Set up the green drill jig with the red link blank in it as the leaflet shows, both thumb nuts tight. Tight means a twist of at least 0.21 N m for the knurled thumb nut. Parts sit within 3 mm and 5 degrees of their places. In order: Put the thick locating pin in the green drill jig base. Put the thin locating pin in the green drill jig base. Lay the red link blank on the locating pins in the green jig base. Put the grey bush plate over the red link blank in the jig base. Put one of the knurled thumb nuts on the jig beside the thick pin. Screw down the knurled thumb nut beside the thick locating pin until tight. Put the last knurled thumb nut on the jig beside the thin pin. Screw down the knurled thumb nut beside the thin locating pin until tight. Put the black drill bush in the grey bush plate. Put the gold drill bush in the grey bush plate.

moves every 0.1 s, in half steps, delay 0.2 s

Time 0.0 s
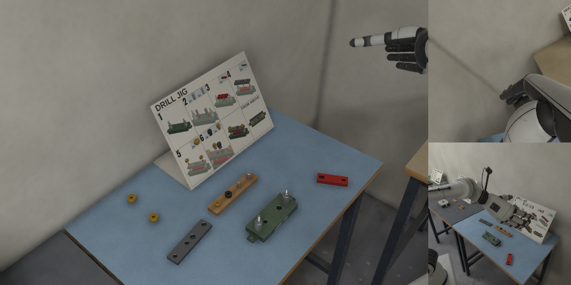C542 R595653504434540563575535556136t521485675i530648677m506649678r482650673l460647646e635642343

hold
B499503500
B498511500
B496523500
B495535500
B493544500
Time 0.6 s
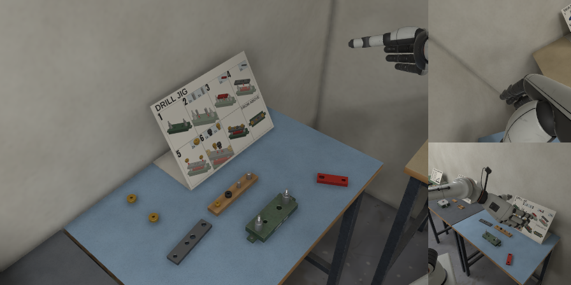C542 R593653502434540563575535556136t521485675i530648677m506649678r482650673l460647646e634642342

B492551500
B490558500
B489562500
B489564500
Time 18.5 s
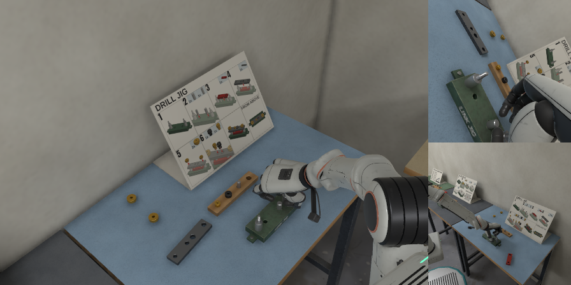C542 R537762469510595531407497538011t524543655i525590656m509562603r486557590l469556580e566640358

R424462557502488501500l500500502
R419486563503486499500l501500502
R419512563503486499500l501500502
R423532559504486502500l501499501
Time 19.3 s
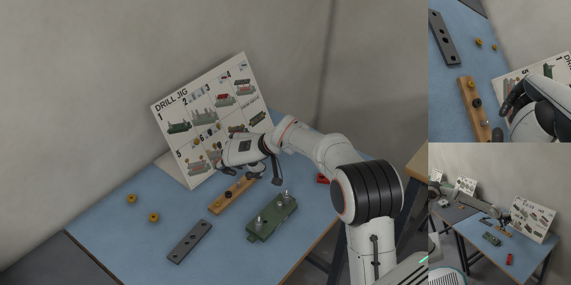C542 R509759490506594533402498522011t524543655i525591656m509562605r486557594l470556584e557649375

R501498498502500501500
R501500498
hold
hold
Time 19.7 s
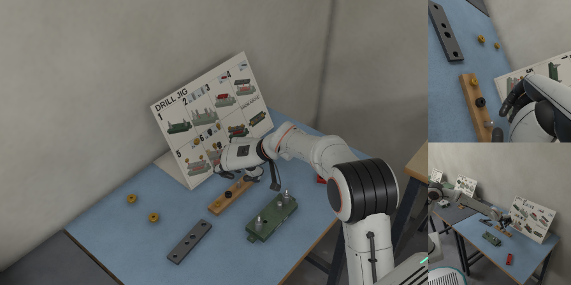C542 R508763491504594534402497521011t524543655i525591656m509562605r486557594l470555584e557651378

hold
R503512499502500501500t501505500i501496500
R503526499
R504528497i500495500
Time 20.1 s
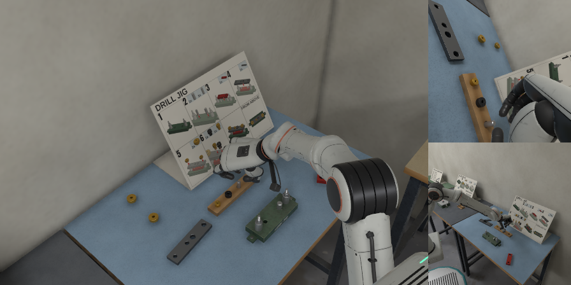C542 R508763491504594535402497521011t524544655i525591656m509562605r486557594l470555584e557651378

R504520497t500502500i500495500
R501510498t500502500
Ri501495500
Rt500503500i501495500
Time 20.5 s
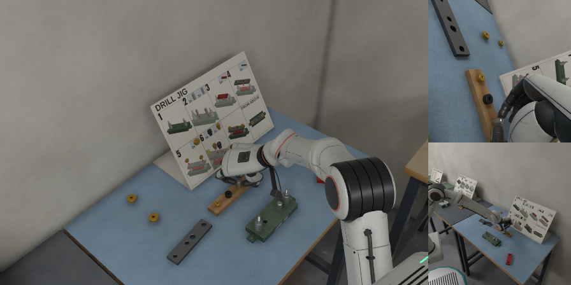C542 R509769491504594535402496521003t525549655i525585656m509562605r486557594l470555584e556652380

Rt500504500i501495500
Rt500499500i499500500
Rt500502498i500497498m500500499r500500499
R501494498t501507496i501492495m500500496r500500496l500501497
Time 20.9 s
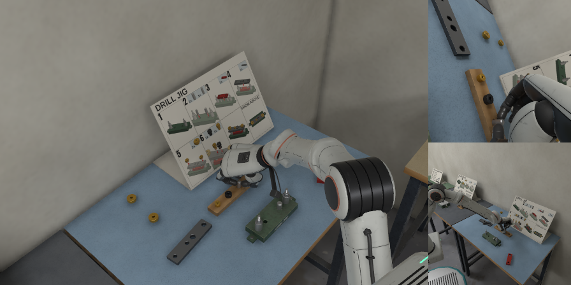C542 R508769491504594535402496521000t525551655i526581657m509562605r486557594l470555584e556652381

R502476496t501511495i502489494m500500495l501501496
R505456491m500500495r500500496
R522452459500506500500t501510496m500500495r500500496l501501497
R538460425500510500500m500500496r500500496l501501497
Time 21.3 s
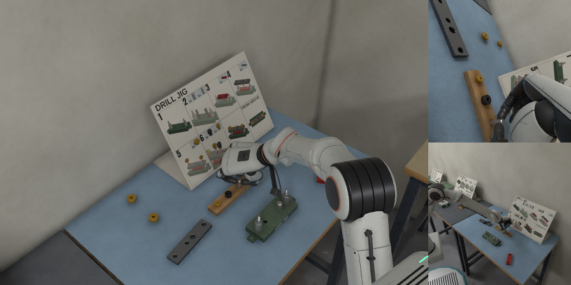C542 R509766491504593535402496521000t525552654i526579656m509562601r486557590l470556581e556652380

R546474405500512500500m500500496r500500496l500501497
R551488400498514499500m500500496r499501496l500501497
R551502400496514498500
R546508406496514498500m500500496r500501496l500501497
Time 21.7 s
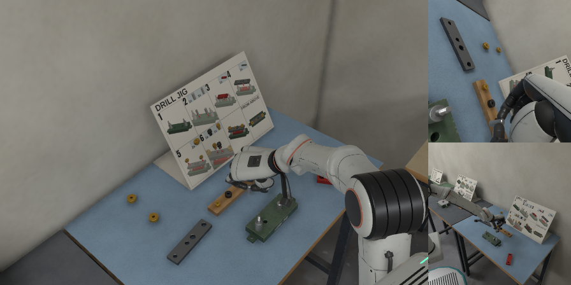C542 R517758475506593536404495529000t525552654i526579656m509562595r486557586l470558577e560643364

R536518429498510499500
R526524451498506499500m500501497r500501497l500501497
R513518475
Rm500502498r499502498
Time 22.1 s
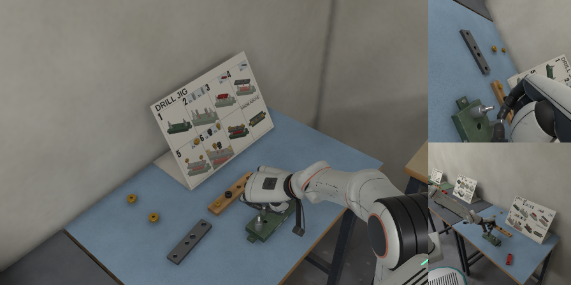C542 R526761457509593535407495537000t525552654i526579656m509562591r486558582l469559574e564637347

hold
hold
R501500498498500499500r500502499
hold
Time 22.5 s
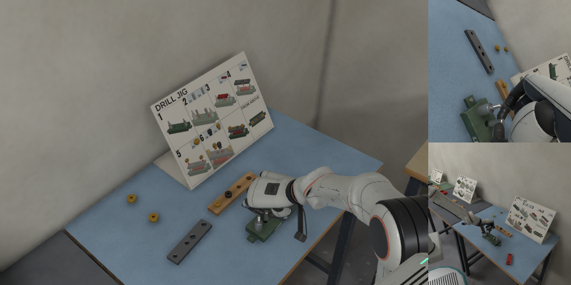C542 R527762455510593534407496538000t525552654i526579656m509564589r486560580l469560572e564637345

R500502500498500499500
R497508501496500500500
R496512503496500500500
R499512502
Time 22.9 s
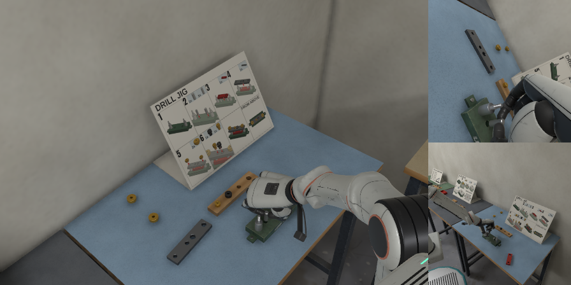C542 R527763455510594533407497538000t525552654i526579656m509564589r486561579l469560572e564637346

R501512498
R502514496
R501514498
R500512500
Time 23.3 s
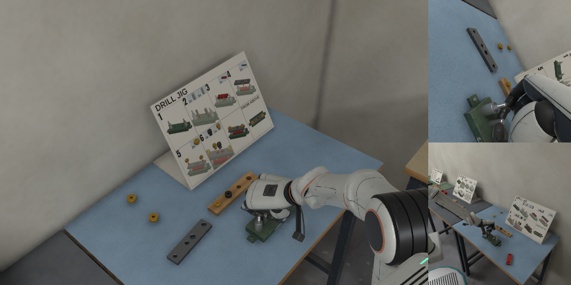C542 R526766455511594531407498538000t525552654i526579656m509564589r486561579l469560572e563637349

R501508498
R501504498
hold
hold
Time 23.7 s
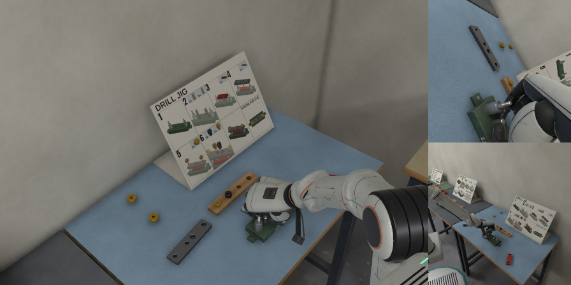C542 R526768455510594531407498538000t524552654i526579656m509564589r486561579l469560572e563638351

R501500498t501505498i501495498
R501498498t500500501i500499500
Rt500499500i500501500
Rt500498500i500501500
Rt500498499i500502499
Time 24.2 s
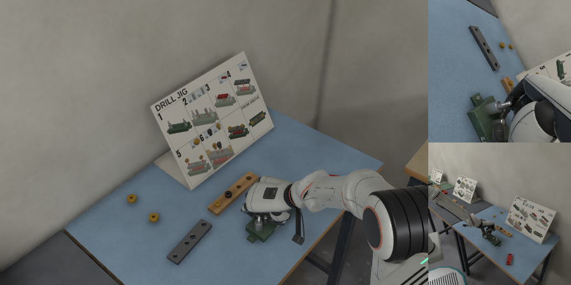C542 R526768455510594531407498538000t524551654i526580656m509564589r486561579l469560572e563638351

Rt500497499i500503499
Rt500491500i498510500m500498506r500498505l501498504
Rt500486502i498515501m500497510l500498504
Rt499485501i498515501m500498512r500497510l501497508
Rt499491500i499510500m499500509r500499506l500499505
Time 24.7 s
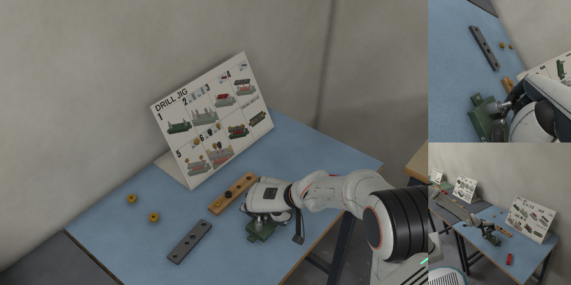C542 R526768455510594531407498538009t524544653i525588656m509563592r486560582l469558574e563638351

Rt499496500m499501506r500500505l500500505
Rm500500504r500500503l500500502
R502490501500502500500r500499504l501500502
R507458504500506500500m500500501r500500503l501500502
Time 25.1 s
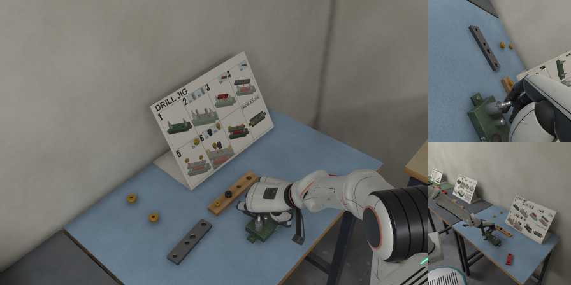C542 R526768455510594531407498538027t523533654i523601656m509562604r486558590l469557581e563638351

R518428512500512500500r500499502l501500502
R539426528499528502500l500499502
R560448541497542505500
R567466549497546505500l500499501
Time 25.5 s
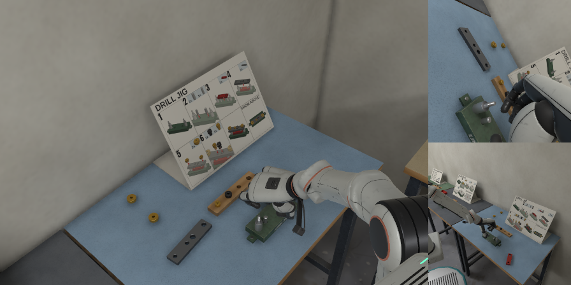C542 R529758457512594530410497544028t523532655i523601656m509562605r486557593l470556584e564637345

R562478545498544504500
R557486542499540502500
R553490537502536501500
R546494533502532501500
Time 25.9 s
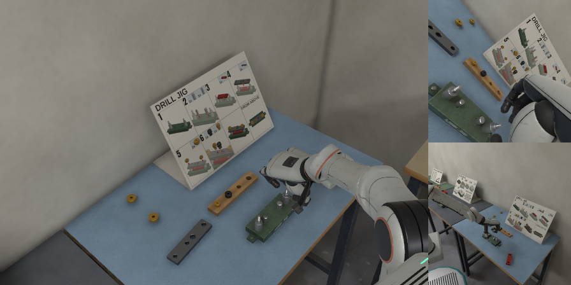C542 R543751467517596523431496572028t523532655i524601656m509562605r486557594l469555585e565636343

R541496529500528500500
R538500527500526500500
R536500526500524500500
R535500523500524500500
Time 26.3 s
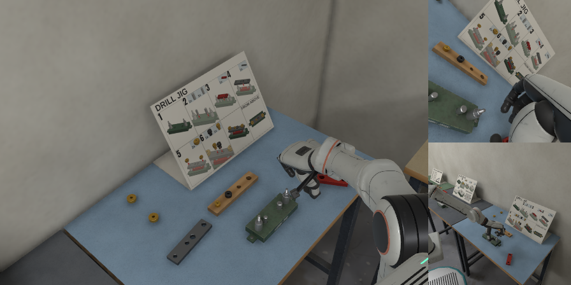C542 R553751474520596517449496586028t523532655i524601656m509562605r486557594l469555585e565637347

R535502523500524500500
R535504523502524501500
R535506523502524501500
R539506525500524500500
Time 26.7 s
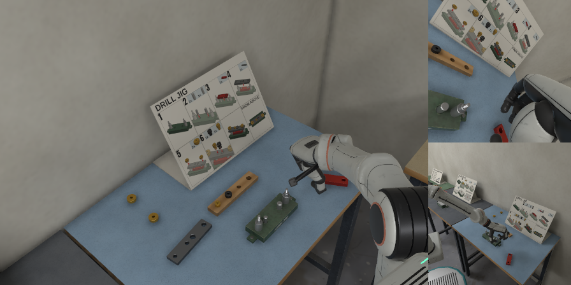C542 R561751479522597512466496594028t523532655i524601656m509562605r486557594l469555585e566638351

R542508527500526500500
R547512532499532502500
R553518537499536502500
R561530542499540502500
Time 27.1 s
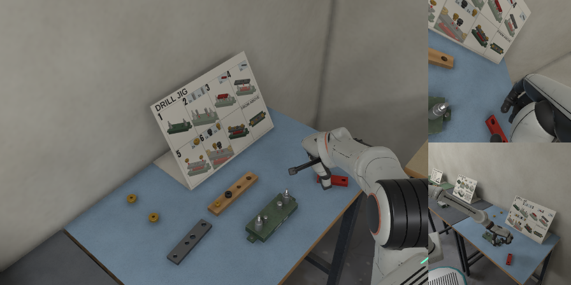C542 R569753485522597507486496599028t523532655i524601656m509562605r486557594l469555585e566640357

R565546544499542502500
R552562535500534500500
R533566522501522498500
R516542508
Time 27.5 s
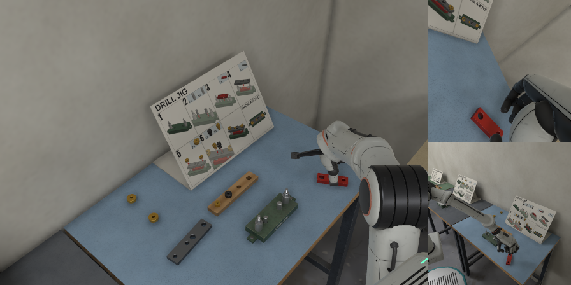C542 R582761494520598499516498599028t523532655i523601656m509562605r486557594l469555585e567645369

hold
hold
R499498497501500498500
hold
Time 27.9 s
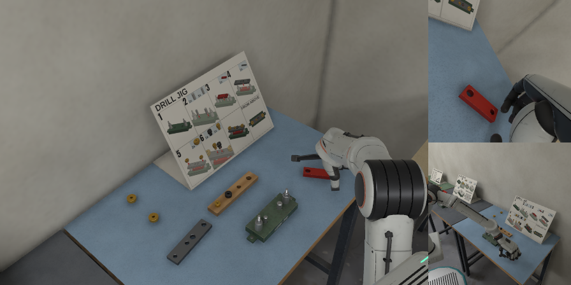C542 R585769496520598498522497597028t523532655i524601656m509562605r486557594l469555585e568649377

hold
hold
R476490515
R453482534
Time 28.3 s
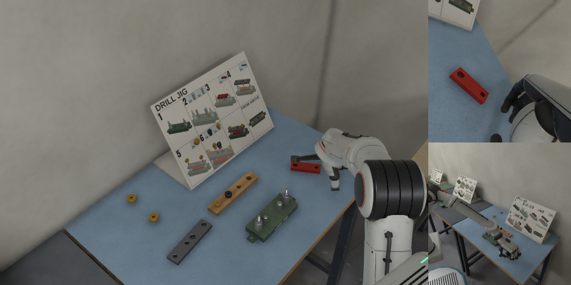C542 R585769496521598498522497597028t523532655i524601656m509562605r486557594l469555585e567649377

R433484548
R430494551500498500500
R435506545
R453514532
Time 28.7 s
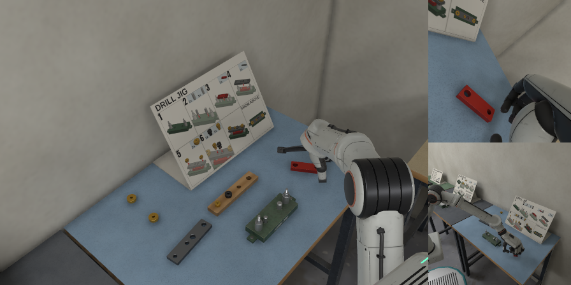C542 R574766504521598498522498597028t523532655i524601656m509562605r486557594l469555585e564652380

R474510518
R493502505
hold
hold
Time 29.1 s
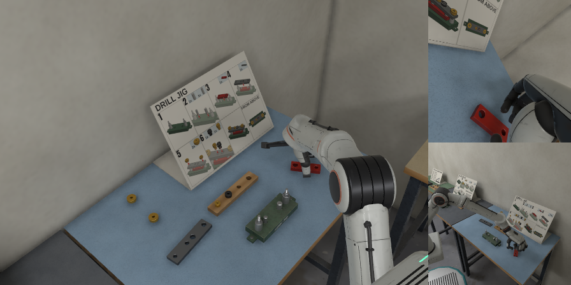C542 R566769511521598497522498598028t523532655i524601656m509562605r486557594l469555585e560657387

R502516496502498501500t501505500i500497500
R502534496t501507500i500495500
R501534498
R501522498t501504500i501495500
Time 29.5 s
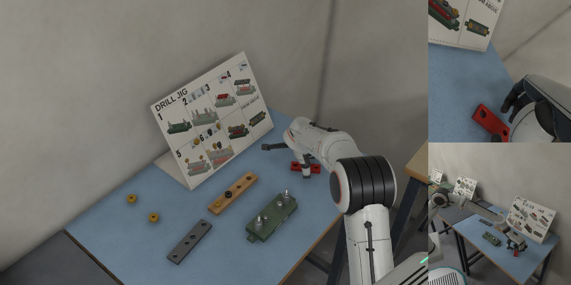C542 R566771510521598499521497598025t523534655i524599656m509562605r486557594l469555585e560657387

Rt500502500i500495500
hold
R501506498t500501500i500496500
Rt501502500i501495500
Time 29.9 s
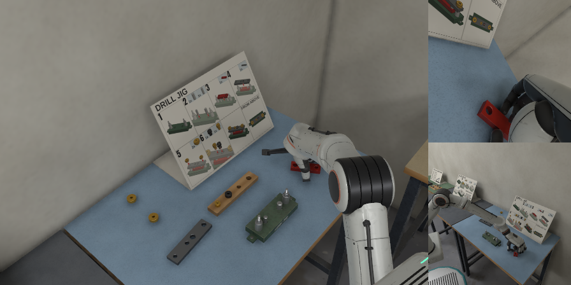C542 R566775510520598499521497598016t524540654i524593656m509562605r486557594l469555585e560659389

hold
Rt500498500i500500501
Rt501505499i501495498m500500498r500501498l501501498
Rt501512496i501489495m500500495r500500496l501501496
R500500496t502517494i503484493r500500496
R500484496m500500495r500500496l501501496
R498462495501502498500t502516495i503484494m500500496r500500496l501501496
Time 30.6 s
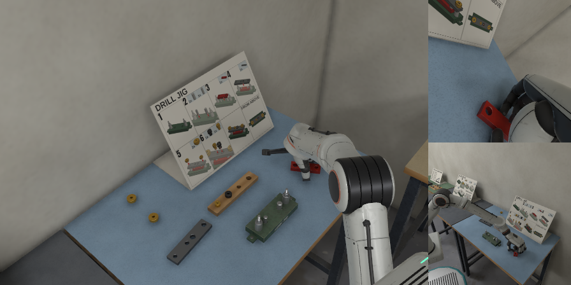C542 R566775511520598499521496598013t524542653i525590655m509562603r486557592l470556583e560659389

R491430486501514498500t502515495i502486494m500500496r500500496
R485412476500526500500t502517494i502484493m500500496r499501496l500501497
R479418468500536500500m500500496r499501496l500501497
R475434462497544501500t502517493m500500496r499501496l500501497
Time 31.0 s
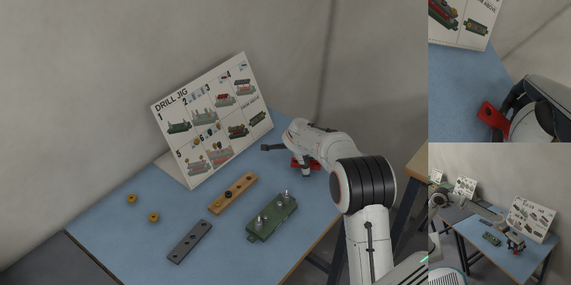C542 R565768509521598498525496597012t524542654i525590656m509562597r487557586l470557578e559656386

R473452458497548501500m500501496r500501496l500501497
R472462460498548499500
R473470458496548498500m500502498r500502498l500501498
R474476459496546498500
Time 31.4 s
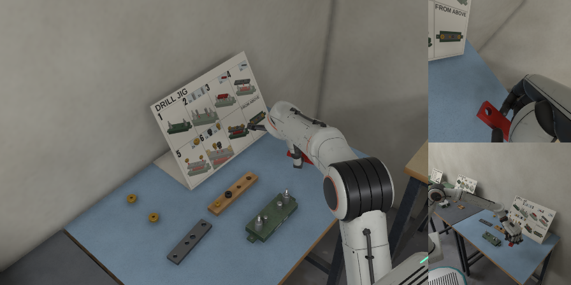C542 R560753502518598493554496584012t524542654i525590656m509562592r486558582l469559574e555653381

R474480459496548500500
R474484459496548500500m500500499r499502499
R474488459496546500500
R475490457496546500500
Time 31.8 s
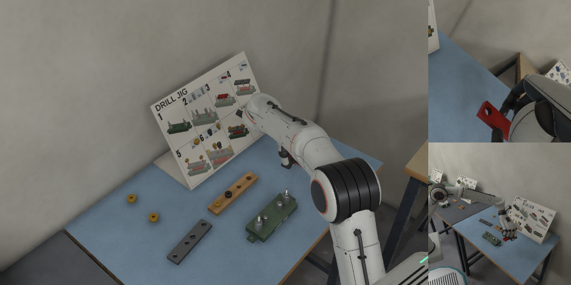C542 R554747492515598487580496560013t524542654i525590656m509564590r486560580l469560572e550655382

R475494457496548500500
R475496457496548500500
R475498457496548498500
R475500457497548501500
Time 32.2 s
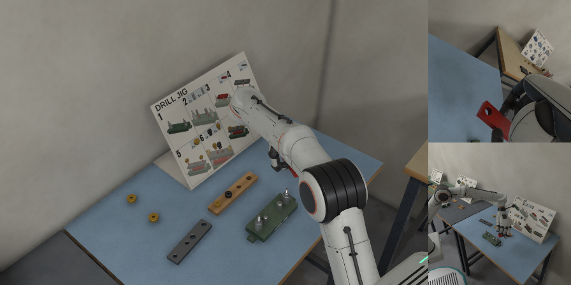C542 R548745483509598482596497528013t524542654i525590656m509564589r485561579l469560572e546659386

R475502457497546501500
R476504455496546500500
R476508455496548500500
R476512455496548503500
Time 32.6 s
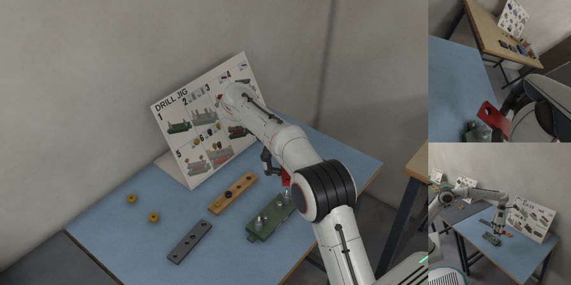C542 R542745474502598480600496492013t524542654i525590656m509564589r485561579l469560572e543663389

R478516456496548503500
R478522456497548501500
R476538455497546501500
R478550461496542503500
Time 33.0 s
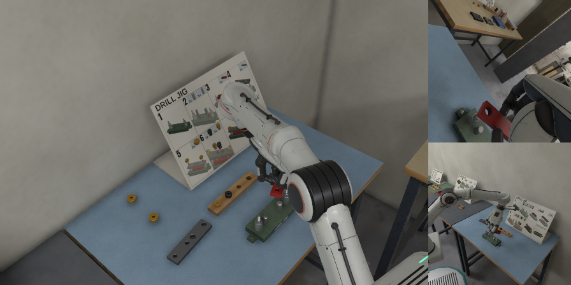C542 R536747465495598481590497457013t524542654i525590656m509564589r485561579l469560572e543666392

R487556473497528501500
R498552490499510502500
R500532496
hold
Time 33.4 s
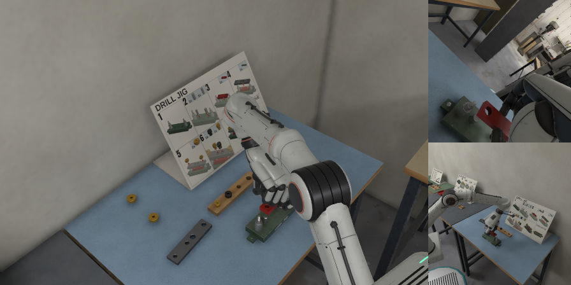C542 R531757458490598482574496433013t524542654i525590656m509564589r485561579l469560572e543668394

R501496498
hold
hold
R500502500503500499500
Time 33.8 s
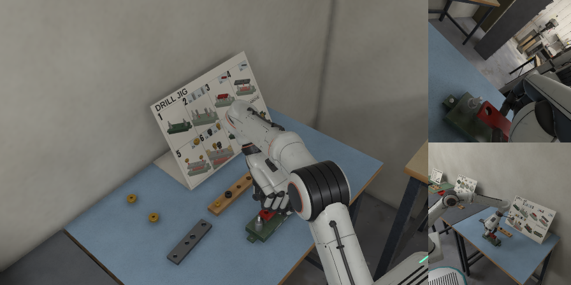C542 R531762458489598482574496433013t524542654i525590656m509564589r485561579l469560572e543669394

R500506500
R500508500
R503510499
R501514498
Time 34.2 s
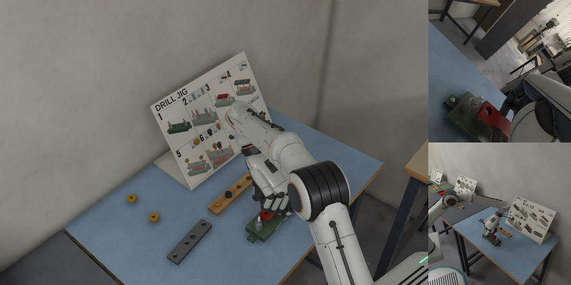C542 R530763458489598483574497433013t524542654i525590656m509564589r485561579l469560572e543669394

R501520498
R501522498
R501520498
R501510498
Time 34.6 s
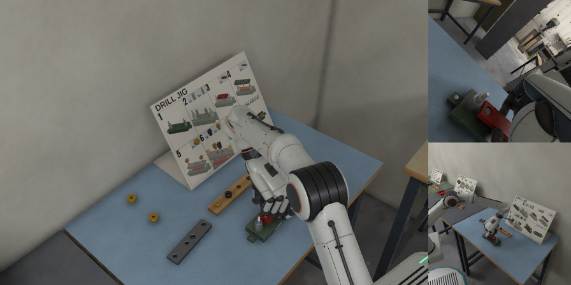C542 R531767458489598483574496433013t524542654i525590656m509564589r485561579l469560572e543670395

R501502498502500501500
hold
hold
R501500498t501513495i502488495
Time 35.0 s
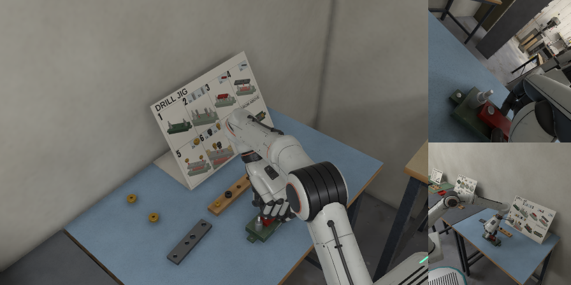C542 R530769458489598484574497432013t524542654i525590656m509564589r485561579l469560572e542670396

R501498498t501504499i501496499
Rt500499500i500501500
Rt500498500
Rt500498500i500502500
Rt500498500i500502500
Rt499495500i499506500m500499503r500499502l500499502
Rt498489503i498512502m500499508l500500504
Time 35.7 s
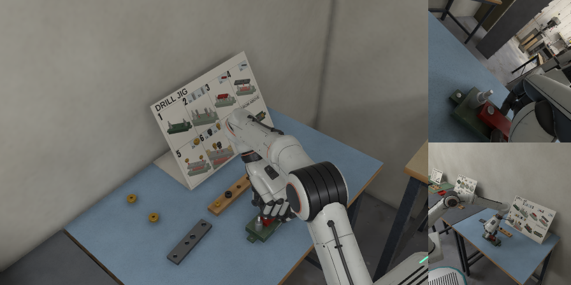C542 R530769458489598484574497433016t524540654i525592656m509564589r485561579l469560572e542670396

Ri498513502m500497510r500497508l500498505
Ri498510502m500499510r500498506l501497508
Ri499506501m500500508l501498505
R501492498499496502500t500496502i500500501m500501506r500500503l501500504
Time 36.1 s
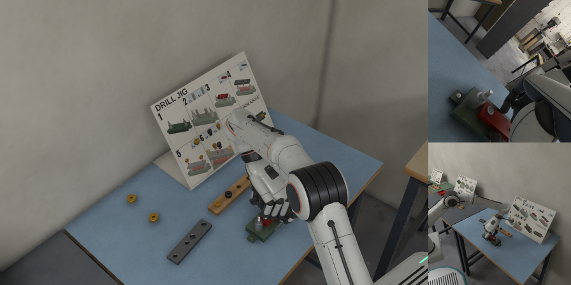C542 R530768458489598484574497433028t523532656i523602657m509562596r486559583l468559576e542670395

R497466496500490509500i501496500r500500503l501500502
R492446494501482519500t501500500r500500503l501500502
R488450493500472530500t500502499i500497500r500500503
R485470494497466535500i500498500r500500503l500499502
